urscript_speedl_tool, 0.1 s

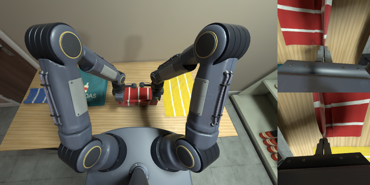R 103 684 335, 0 99 -11, 1 11 99, 2. L -111 684 330, 0 99 -10, -1 -10 -99, 2. Base. Head 0 60. Camera 1591, 0 87 49, 100 0 0

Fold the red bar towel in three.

speedl(in_tool([0.001, 0.102, -0.008, 0.17, 0.00, -0.01]), a=5) # right
rq_move(255) # right
speedl(in_tool([0.001, -0.104, -0.015, -0.11, 0.00, 0.00]), a=5) # left
rq_move(255) # left
set_base([0.000, 0.000, 0.00])
set_head([0.00, 0.00])
